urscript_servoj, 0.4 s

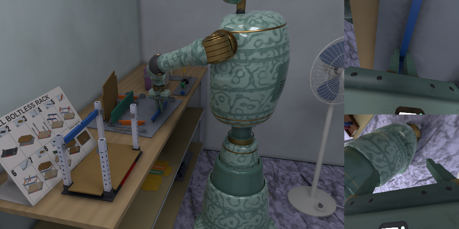R joints 22 -5 117 65 125 98 46, 77 -342 599, -1 49 -87, 1 -87 -49, 110. L joints 75 -2 -109 56 -118 75 146, 482 -14 828, 0 0 -100, 97 24 0, 12. Torso joints 398. Base. Camera -418 1367 1566, 46 -78 -42, -86 -50 -2
servoj([0.3878, -0.0936, 2.0333, 1.1260, 2.1746, 1.7078, 0.8100]) # right
rq_move(0) # right
servoj([1.3057, -0.0365, -1.9071, 0.9718, -2.0587, 1.3137, 2.5436]) # left
rq_move(228) # left
set_torso([0.398])
set_base([0.000, 0.000, 0.0000])

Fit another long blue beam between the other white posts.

servoj([0.3881, -0.0948, 2.0335, 1.1278, 2.1751, 1.7077, 0.8095]) # right
servoj([1.4331, 0.1374, -1.8982, 1.2610, -2.0656, 1.3769, 2.6080]) # left
rq_move(255) # left
